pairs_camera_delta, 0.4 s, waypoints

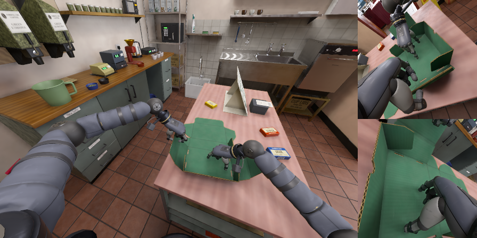R 200 232 635, 0 76 65, -76 -41 50, 59, tips 13 -4 124, 14 96 126, 6 43 73, -10 41 65, -22 39 58. L -10 118 619, -2 77 64, -98 -15 15, 13, tips 17 -24 107, 18 -60 105, 7 -45 66, -10 -44 61, -22 -40 52. Base. Camera 598, 0 -77 -64

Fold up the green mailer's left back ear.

R: position x=+1 y=+13 z=+7 rotation rx=-1.2 ry=+0.3 rz=-0.4 grip=-1 thumb thumb_x=+2 thumb_y=+0 thumb_z=+0 index index_x=+1 index_y=+0 index_z=+0 middle middle_x=+0 middle_y=+0 middle_z=+0 ring ring_x=+0 ring_y=+0 ring_z=+0 little little_x=+1 little_y=+0 little_z=-1 | L: position x=+11 y=-54 z=+64 rotation rx=-1.4 ry=+3.5 rz=-4.1 grip=+18 thumb thumb_x=-3 thumb_y=+9 thumb_z=+0 index index_x=-2 index_y=-16 index_z=+2 middle middle_x=+0 middle_y=+1 middle_z=+7 ring ring_x=+0 ring_y=+3 ring_z=+4 little little_x=+1 little_y=+1 little_z=+7 | base forward=+0 left=+0 turn_left=+0.0
